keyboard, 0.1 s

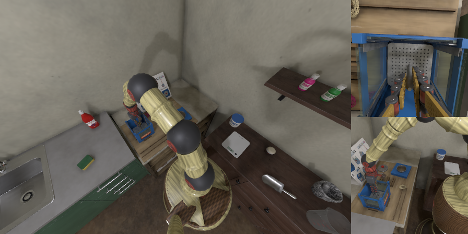R -313 870 549, -1 100 0, -71 0 -71, 12. Base. Camera 1030, 0 81 58, 100 0 0

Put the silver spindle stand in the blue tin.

> f1 x12
